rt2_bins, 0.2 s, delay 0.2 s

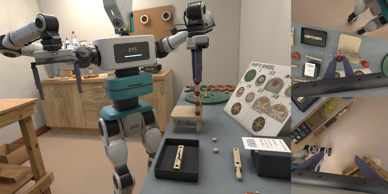R 285 -389 246, 0 0 -100, 0 -100 0, 128. L 504 113 247, 1 -1 -100, -90 44 -1, 25. Base. Camera 1090 -437 392, -86 44 -25, 48 87 -9

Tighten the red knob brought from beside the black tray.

0 128 128 128 128 128 128 0 128 128 128 128 129 95 254 128 128 128
